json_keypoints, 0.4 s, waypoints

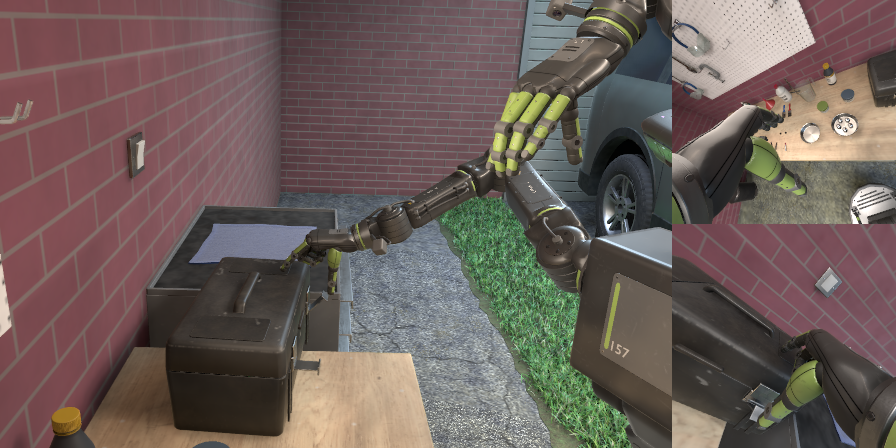R 398 -603 181, 43 -24 -87, 76 -43 49, 70, tips 17 -21 120, 22 92 128, 6 36 72, -10 34 63, -21 38 54. L 360 -14 559, 0 0 -100, -100 0 0, 96, tips 15 12 123, 21 -106 124, 4 -106 125, -13 -107 122, -28 -104 102. Camera 868 496 701, -42 -85 -32, -90 43 3
{"right": {"points": [346.3, -574.1, 285.6, 363.5, -583.5, 158.9, 432.0, -622.3, 203.2], "thumb": [17.5, -21.3, 119.6], "index": [22.0, 92.3, 127.6], "middle": [5.8, 35.7, 72.0], "ring": [-9.8, 34.2, 63.5], "little": [-20.9, 37.7, 54.4]}, "left": {"points": [360.6, -14.1, 679.4, 302.5, -14.2, 559.4, 418.5, -14.0, 559.3], "thumb": [15.0, 12.0, 123.1], "index": [21.1, -105.6, 124.2], "middle": [4.0, -106.2, 125.3], "ring": [-12.5, -106.9, 121.5], "little": [-28.1, -104.4, 102.2]}}

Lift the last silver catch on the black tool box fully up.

{"right": {"points": [317.3, -567.5, 299.7, 315.5, -566.6, 171.4, 390.0, -608.0, 202.1], "thumb": [17.7, -21.8, 119.6], "index": [22.0, 92.1, 127.6], "middle": [5.8, 35.3, 71.5], "ring": [-9.0, 34.1, 63.9], "little": [-20.5, 37.3, 54.5]}, "left": {"points": [359.6, -13.5, 679.7, 301.5, -13.6, 559.8, 417.5, -13.5, 559.7]}}
